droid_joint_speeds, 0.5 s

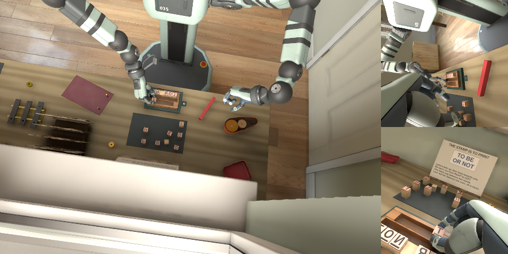R joints 123 26 43 129 22 35 9, 457 -27 43, 3 53 -85, 100 -5 1, 5, tips 13 27 104, 14 52 105, 6 37 53, -8 36 47. L joints 149 41 6 91 -16 -70 -136, 488 262 171, 38 -30 -88, 61 79 0, 13, tips 12 -21 104, 13 -58 105, 6 -36 62, -9 -34 55. Torso joints 589. Base. Camera 857 101 1026, -30 4 -95, -14 99 8

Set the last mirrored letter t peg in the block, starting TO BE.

[-0.01, 0.00, 0.00, 0.00, 0.00, 0.00, 0.00, 1.00, 0.003, -0.005, 0.002, -0.001, 0.005, 0.002, 0.000, 0.000, 0.000, 0.000, 0.000, 0.000, 0.00, 0.00, 0.00, 0.00, 0.00, 0.00, 0.00, 0.84, 0.000, 0.000, 0.000, 0.000, 0.000, 0.000, 0.000, 0.000, 0.000, 0.000, 0.000, 0.000, 0.000, 0.000, 0.000, 0.000]
